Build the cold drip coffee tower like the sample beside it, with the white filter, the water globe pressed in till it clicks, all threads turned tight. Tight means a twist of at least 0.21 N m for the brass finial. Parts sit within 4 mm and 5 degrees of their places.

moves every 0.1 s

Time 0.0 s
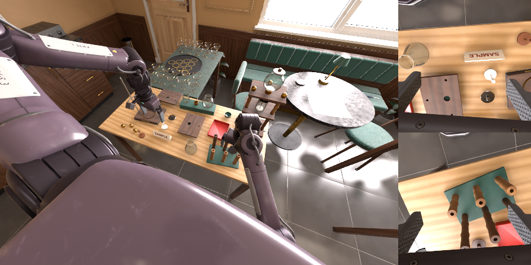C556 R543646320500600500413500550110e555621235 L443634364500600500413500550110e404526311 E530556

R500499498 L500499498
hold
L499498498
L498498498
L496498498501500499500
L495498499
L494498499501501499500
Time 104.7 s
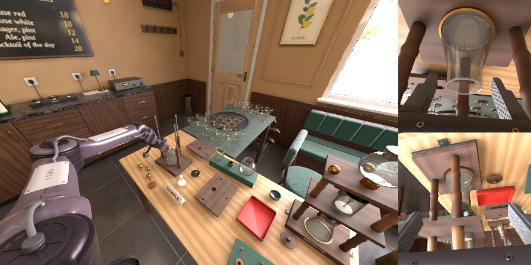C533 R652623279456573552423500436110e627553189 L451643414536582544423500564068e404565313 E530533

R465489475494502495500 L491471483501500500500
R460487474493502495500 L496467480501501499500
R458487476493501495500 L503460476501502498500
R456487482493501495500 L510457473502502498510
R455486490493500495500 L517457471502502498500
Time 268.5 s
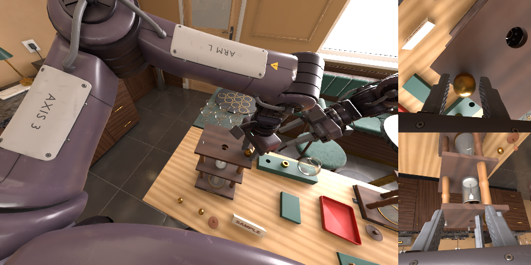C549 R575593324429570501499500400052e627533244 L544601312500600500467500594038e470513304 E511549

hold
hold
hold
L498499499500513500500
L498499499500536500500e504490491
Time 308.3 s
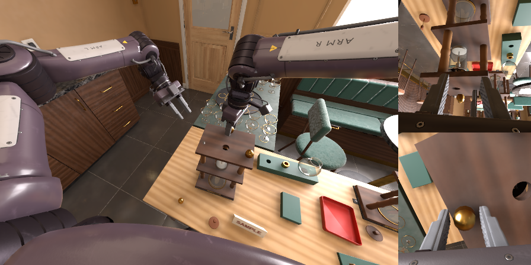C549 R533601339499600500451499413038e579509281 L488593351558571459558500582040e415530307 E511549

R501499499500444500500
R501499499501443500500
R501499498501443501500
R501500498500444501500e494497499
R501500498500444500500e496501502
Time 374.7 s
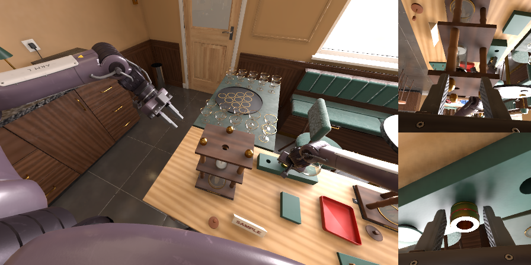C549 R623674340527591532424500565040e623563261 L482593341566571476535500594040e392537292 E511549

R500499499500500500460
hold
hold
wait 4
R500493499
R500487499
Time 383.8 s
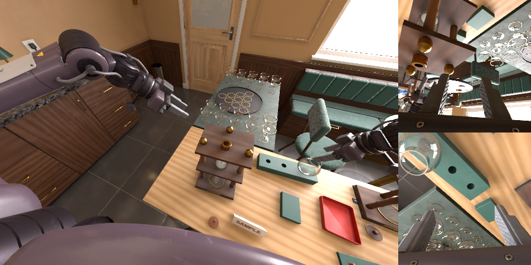C549 R628620323479593530417499445076e633548228 L490579342570571512484500599040e384541283 E511549

R545526505499504499500
R542526505500504499500
R538526505500504499500
R528525506500503499500e498500521
R517524506500502499500
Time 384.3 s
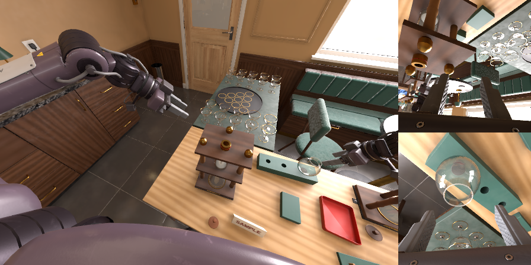C549 R648635327482594530413499450076e632549238 L490579342569571512484500599040e384541283 E511549

R507520505
R501514504
R499507502
R498502500
hold
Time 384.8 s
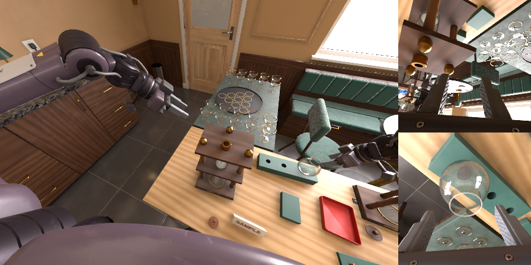C549 R649641328483594530413500450076e631551242 L490579342569571512484500599040e384541283 E511549

hold
hold
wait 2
R497498499 L498500499
hold
R498498499
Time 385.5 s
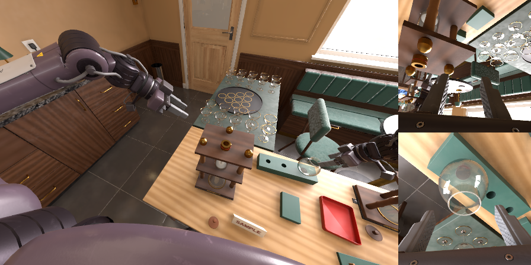C549 R649641329483594530413500450076e631551242 L489579342570571511484500599040e384541283 E511549

hold
hold
R499504500
R498510502
R496516504
R495520505500501499500
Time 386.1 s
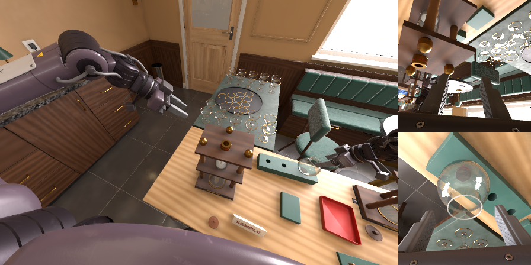C549 R648644330483594530413500450076e631552244 L489579342569571512484500599040e384541283 E511549

R496518505
R496514504500500500500
R497510503 L499499499
R498507501
R498503500
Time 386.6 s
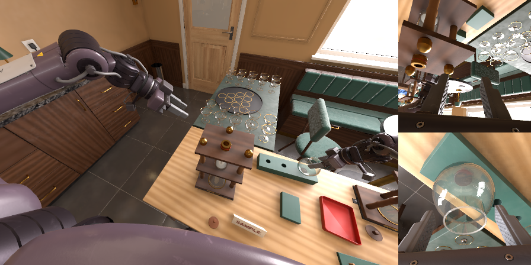C549 R647653332483594530413500451076e629556248 L489579342569571512484500599040e384541283 E511549

hold
hold
R499499499500500500460
R499499499500500500460
R499499499500500500460
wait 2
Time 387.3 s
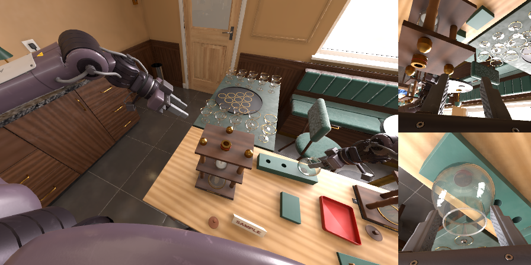C549 R647654332483594530413500451058e629556248 L489579342570571512484500599040e384541283 E511549

R499499499500500499460
R499499499500500499460
R500499499500500500490
R500499499500500500490
R499499499501500500490
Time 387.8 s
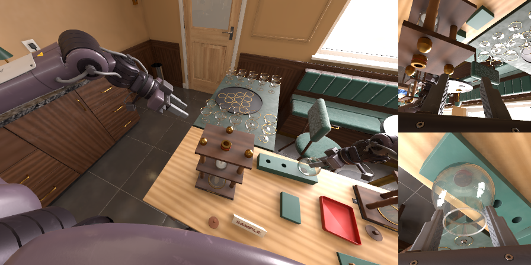C549 R647654332483594529413500451052e629556248 L489579342570571511484500599040e384541283 E511549

hold
hold
hold
hold
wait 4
R499493499
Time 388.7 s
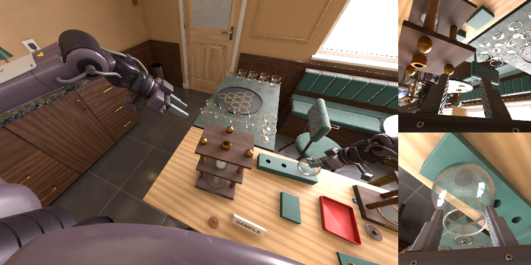C549 R646654332483594530413500451052e629556248 L489579342570571512484500599040e384541283 E511549

R499487499
R499483499500500500500
R498480499
R494474499
R488469498500499500500e502488493
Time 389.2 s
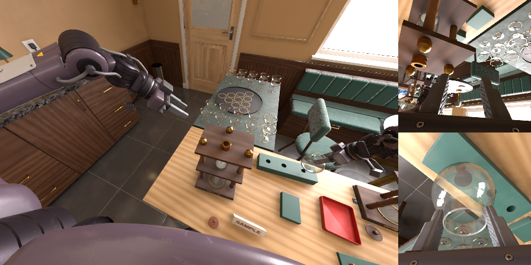C549 R645643332483594530413500451052e630553245 L489579342569571511484500599040e384541283 E511549

R479464497500497500500e503486490
R470462496500496500500e501488490
R464462495500495500500
R461463494500495500500
R460464495500495500500
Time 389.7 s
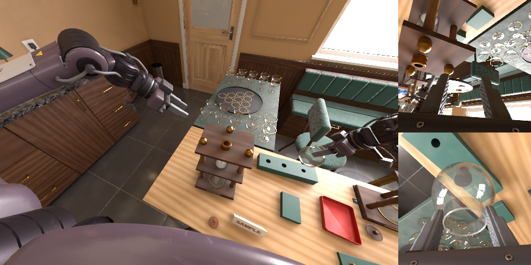C549 R627622330481594529417501444052e632546237 L489578342570571512484500599040e384541283 E511549

R460465495500495500500 L499500499
R460465495500495501500
R460465495500494501500
R459466495500494500500
R458466495500495500500
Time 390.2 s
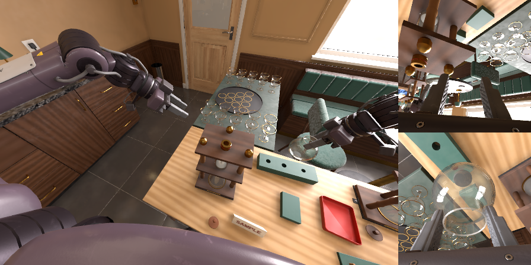C549 R605603327479594527423501436052e632543236 L489578342570571511484500599040e384541283 E511549

R458466495500495500500e495481510
R458467495500494500500e493474510
R458467495500494501500e491470509
R458467494500495501500e489470510
R459467495500495500500e488470510
